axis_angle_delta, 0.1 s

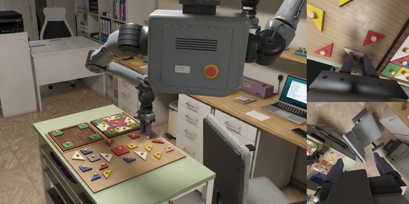R 495 -219 531, 0 0 -100, 0 -100 0, 94. L 393 254 32, 0 1 -100, 57 82 0, 30. Base. Camera -1138 -34 866, 91 15 -39, 17 -99 2

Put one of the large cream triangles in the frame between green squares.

right position: 0.0 0.0 0.0
left position: 0.0 0.0 0.0; rotation: -0.29 -0.81 -0.51 0.1; gripper: 0.0
